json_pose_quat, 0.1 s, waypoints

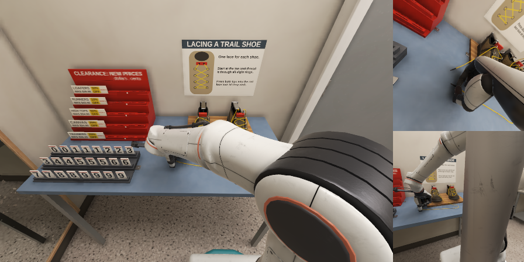R 517 267 -2, -2 -1 -100, 98 -20 -1, 0, tips 25 57 154, 27 75 156, 9 62 104, -14 57 92, -30 56 83. Base. Camera 27 159 587, 78 1 -63, 2 -100 0
{"arm": {"position": [0.517, 0.267, -0.002], "rotation": [0.002, -0.774, -0.633, 0.009], "gripper": 0.000, "thumb": [0.025, 0.057, 0.154], "index": [0.027, 0.075, 0.156], "middle": [0.009, 0.062, 0.104], "ring": [-0.014, 0.057, 0.092], "little": [-0.030, 0.056, 0.083]}, "base": [0.000, 0.000, 0.000]}

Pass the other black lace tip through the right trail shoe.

{"arm": {"position": [0.518, 0.273, 0.016], "thumb": [0.028, 0.077, 0.143], "index": [0.031, 0.057, 0.145], "middle": [0.009, 0.061, 0.097], "ring": [-0.014, 0.057, 0.087], "little": [-0.029, 0.057, 0.077]}}
